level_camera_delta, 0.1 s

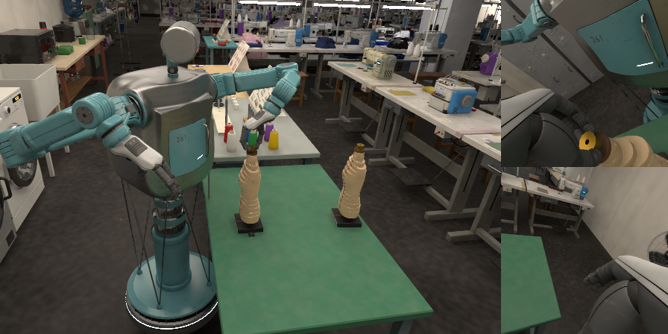R -202 443 751, 17 95 25, 82 0 -57, 96, tips 15 -11 123, 21 103 125, 4 104 125. L 31 521 1175, 0 100 1, 89 -1 46, 20, tips 15 -31 124, 24 -65 125, 7 -66 125. Base. Camera 866, 2 46 89, 100 -4 0

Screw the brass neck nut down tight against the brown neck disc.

R500500500500500500500t500499500i500501500m500500500 L500500500500557501486t501483494i499508498m499507498
